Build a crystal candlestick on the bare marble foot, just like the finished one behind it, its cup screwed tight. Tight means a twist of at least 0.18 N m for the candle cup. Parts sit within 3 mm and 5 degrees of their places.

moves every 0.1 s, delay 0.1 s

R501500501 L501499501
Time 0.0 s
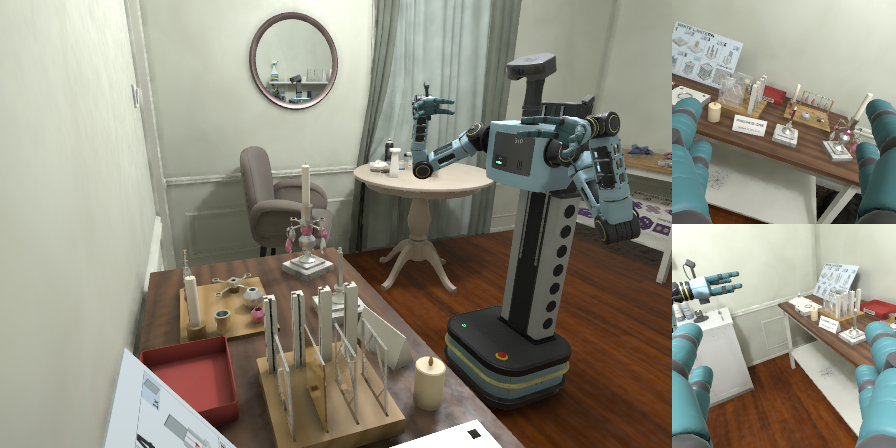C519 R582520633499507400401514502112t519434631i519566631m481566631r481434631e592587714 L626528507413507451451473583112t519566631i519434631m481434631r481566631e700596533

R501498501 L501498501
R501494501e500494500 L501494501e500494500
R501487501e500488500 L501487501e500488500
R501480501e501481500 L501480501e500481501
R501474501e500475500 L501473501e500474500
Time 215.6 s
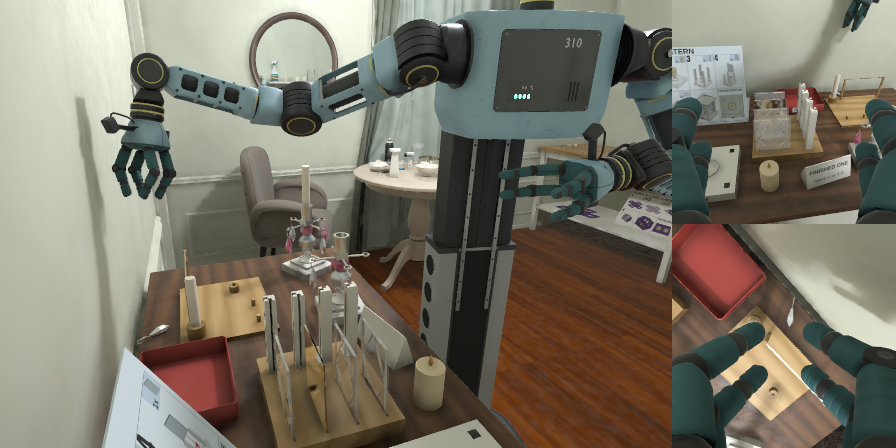C519 R403547441491597476407500536026t519479632i519521631m481521631r481479631e478511482 L578540413404517477477500597112t519566631i519434631m481434631r481566631e689543473

R501499500
R501500500 L501501500
R501505500e499504500 L501506500e499507500
R501513500e499512500 L501513500e499514500
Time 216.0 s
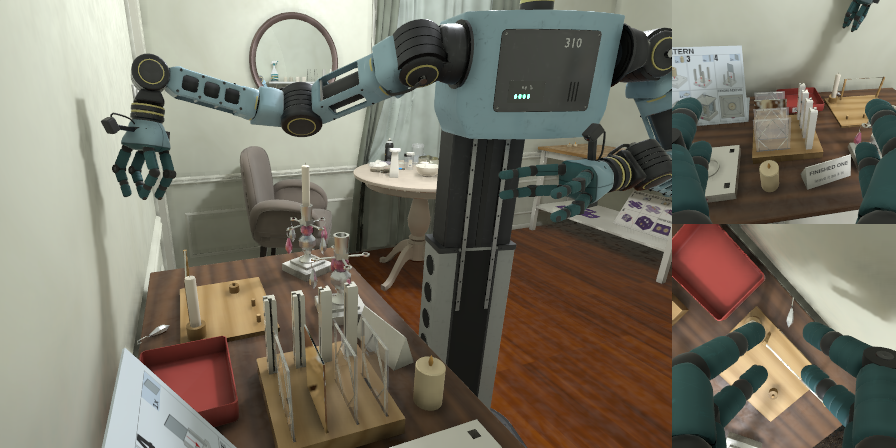C519 R403547441491597476407500536026t519479632i519521631m481521631r481479631e478511482 L578541413404518477477500597112t519566631i519434631m481434631r481566631e689543473

R501521500e500520500 L501522501e500522500
R501528500e500526500 L501529501e500526500
R501533500e501530500 L501534500e501528501
R501532501e501530500 L502532500e500528500
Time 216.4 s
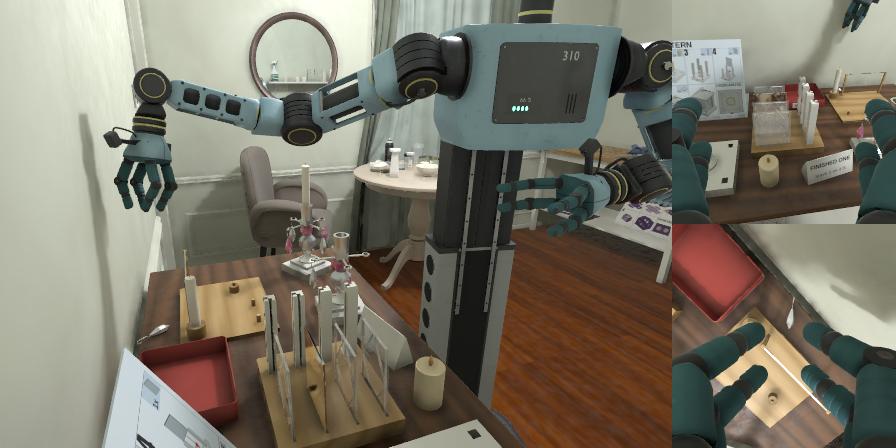C519 R403555441491597476407500536026t519479632i519521631m481521631r481479631e478517482 L578548413404517477477500597112t519566631i519434631m481434631r481566631e689548473

R501529501e500529500 L502530500e500528500
R501526501e500528500 L502528500e500528500
R501526500e500528500 L501527500e499528500
R501526500e500527499 L501527500e499528500
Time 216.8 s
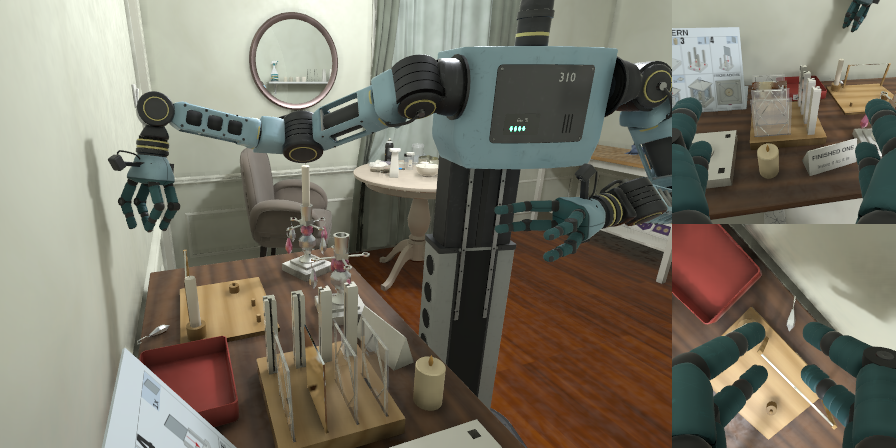C519 R403565441491597476407500536026t519479632i519521631m481521631r481479631e478526482 L578558413404517477477500597112t519566631i519434631m481434631r481566631e689558473

R501526500e500527499 L501526501e499528500
R501526500e500527500 L501527501e500528500
R501527500e500528500 L501528501e500528500
R502526500e500528500 L501528500e499528499
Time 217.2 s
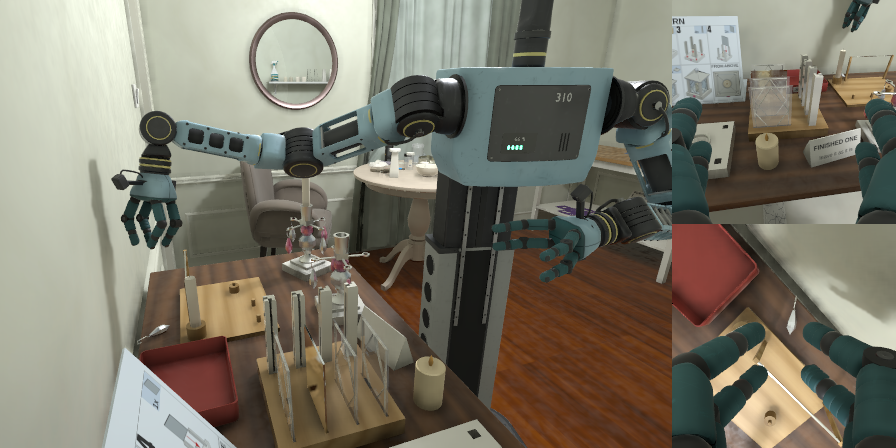C519 R403573441491597476407500536026t519479632i519521631m481521631r481479631e478535482 L578567413404517477477500597112t519566631i519434631m481434631r481566631e689567473

R501526500e500527500 L501527500e499528499
R501522501e499526500 L501523500e499528499
R501516501e499521500 L501516500e499524499
hold
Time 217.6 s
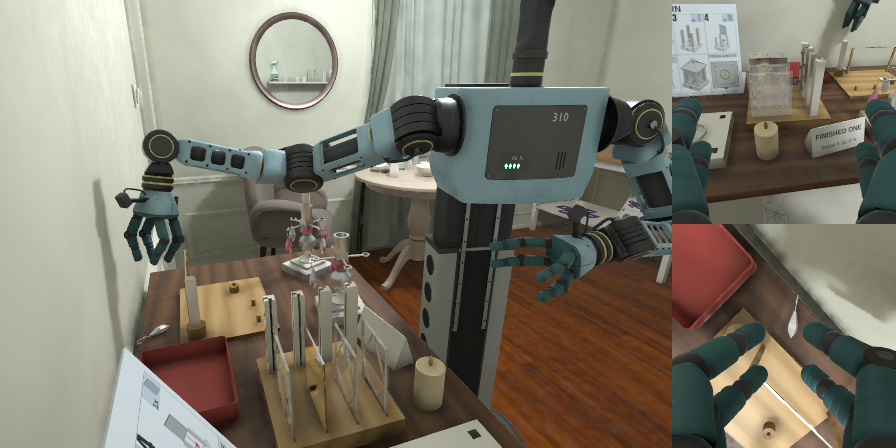C519 R403582441491597476407500536026t519479632i519521631m481521631r481479631e478544482 L578575413404518477477500597112t519566631i519434631m481434631r481566631e689576473

L501503500
hold
hold
R496507498t500499500i500501500m500501500r500499500
R491514496
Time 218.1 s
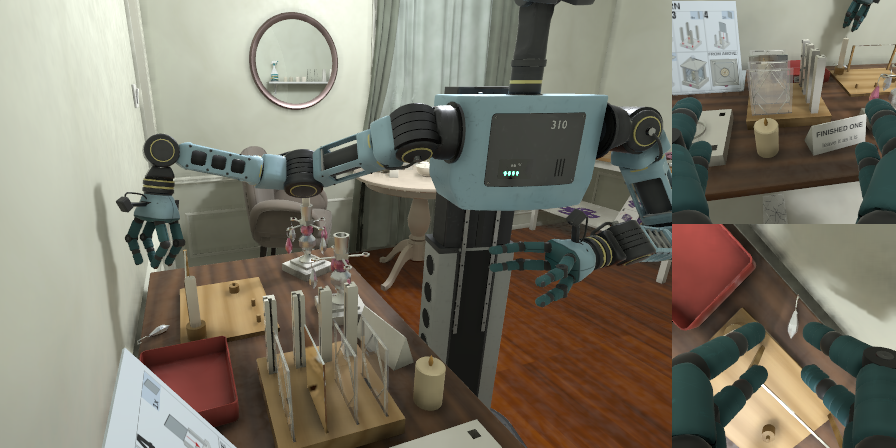C519 R403583441490597476407500536026t519479632i519521631m481521631r481479631e478547482 L578576413404518477477500597112t519566631i519434631m481434631r481566631e689579473

R487521495500501500500
R488524495
R492527497
R496530498
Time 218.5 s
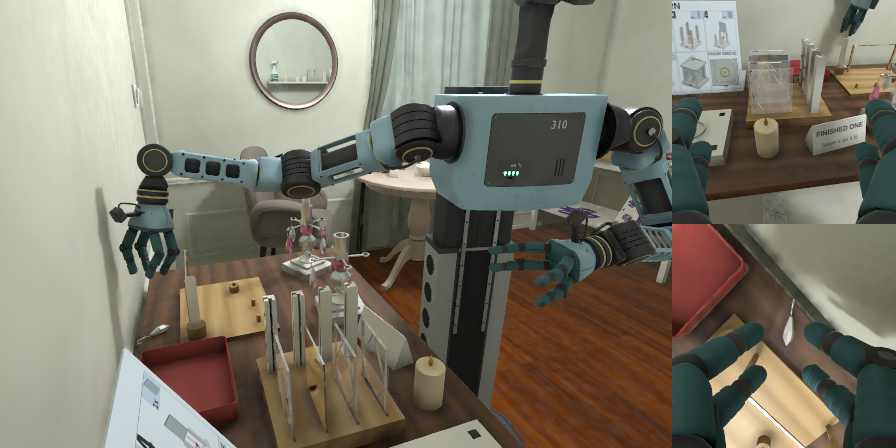C519 R399590439491597476407501537028t519478632i519522631m481522631r481478631e476547477 L578577413404518477477500597112t519566631i519434631m481434631r481566631e689579473

R499532500
R500533500
R501534501
R501533500
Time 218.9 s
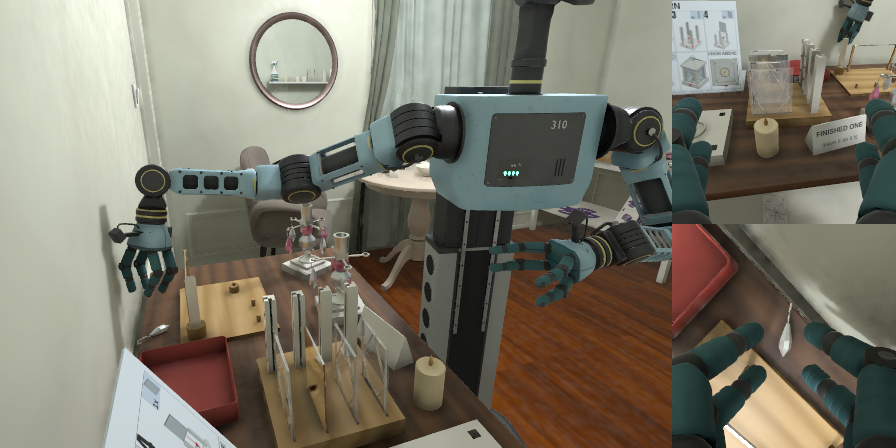C519 R399601439491597476407500537028t519478632i519522631m481522631r481478631e477550475 L578577413404518477477500597112t519566631i519434631m481434631r481566631e689579473

R501534501
R501533500
R501532500
R501528500
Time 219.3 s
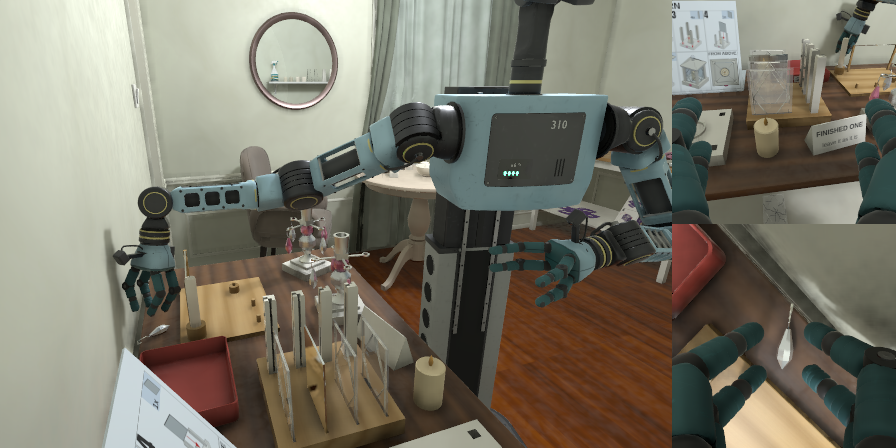C519 R399611439491597476407500537028t519478632i519522631m481522631r481478631e477552473 L578577413404518477477500597112t519566631i519434631m481434631r481566631e689579473

R501519501
R501510501
hold
hold
